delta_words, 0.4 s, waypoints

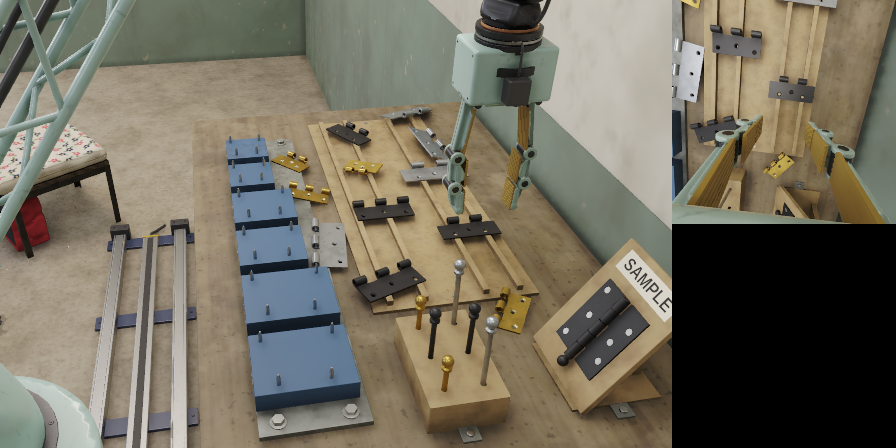R 232 541 892, 0 100 -2, 98 1 18, 74. Base. Camera 659, 0 56 83, 100 -1 0

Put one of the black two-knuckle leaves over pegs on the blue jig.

R left 5 down 47 away 80 tipaway 1
